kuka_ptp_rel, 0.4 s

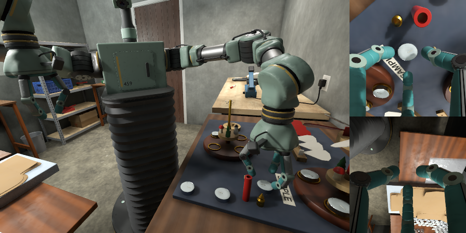R joints 118 60 -95 130 -107 118 -84, 350 -269 243, 0 0 -100, 41 -91 0, 31, tips 0 -23 146, 20 12 147, -20 12 146. L joints 97 31 -113 73 -104 87 -119, 599 238 60, 0 0 -100, -68 -74 0, 47, tips 0 32 146, 27 -16 146, -28 -16 147. Torso joints 342. Base. Camera 832 -74 352, -89 29 -35, 33 94 -6

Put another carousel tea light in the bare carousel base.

R: GRIP(30.4)
L: PTP_REL {A1 -2.18, A2 -0.21, A3 0.05, A4 -0.84, A5 -0.41, A6 -1.93, A7 0.50}
L: GRIP(47.4)
